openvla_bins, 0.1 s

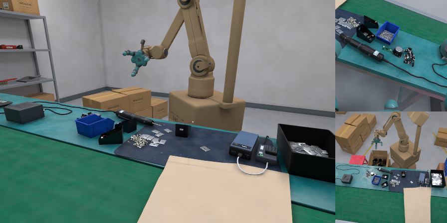R -186 -278 1106, -23 54 -81, -93 12 35, 124, tips 0 -72 120, 62 36 120, -62 36 120. Camera 342, 2 -95 -32

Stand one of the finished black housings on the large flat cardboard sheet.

135 135 116 136 131 117 202 128 131 128 126 127 128 130 127 128
